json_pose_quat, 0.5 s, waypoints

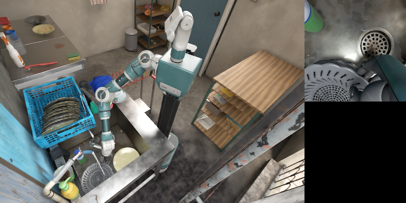R 552 -213 82, 72 19 -67, -57 -40 -72, 7, tips 16 50 121, 21 73 125, 4 72 125, -13 71 121, -27 73 109. Base. Camera 771 194 1251, -61 -26 -75, -48 87 9
{"arm": {"position": [0.552, -0.213, 0.082], "rotation": [0.291, -0.786, 0.467, -0.283], "gripper": 0.007, "thumb": [0.016, 0.050, 0.121], "index": [0.021, 0.073, 0.125], "middle": [0.004, 0.072, 0.125], "ring": [-0.013, 0.071, 0.121], "little": [-0.027, 0.073, 0.109]}, "base": [0.000, 0.000, 0.000]}

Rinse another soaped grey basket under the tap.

{"arm": {"position": [0.552, -0.212, 0.082], "rotation": [0.290, -0.784, 0.470, -0.283], "gripper": 0.000, "thumb": [0.018, 0.067, 0.112], "index": [0.020, 0.060, 0.122], "middle": [0.004, 0.064, 0.123], "ring": [-0.013, 0.067, 0.121], "little": [-0.027, 0.072, 0.109]}}
